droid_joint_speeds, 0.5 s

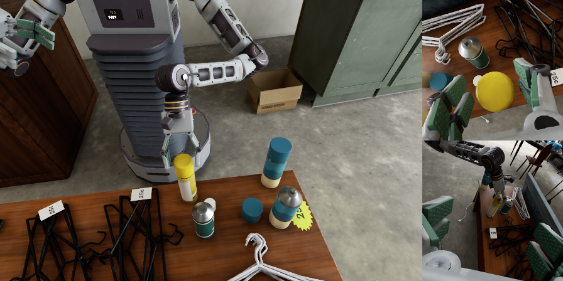R joints 36 38 -13 123 -87 85 -28, 489 -94 492, 15 83 -54, 99 -13 8, 112. L joints 28 42 -32 113 29 -87 -133, 620 265 228, 52 8 -85, 15 -99 0, 73. Torso joints 190. Camera 1003 382 730, -68 -6 -73, -6 100 -2

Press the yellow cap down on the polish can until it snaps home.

[0.00, 0.00, 0.00, 0.00, 0.00, 0.00, 0.00, 0.00, 0.07, -0.02, 0.04, 0.01, 0.04, -0.10, -0.04, 0.35, -0.001]
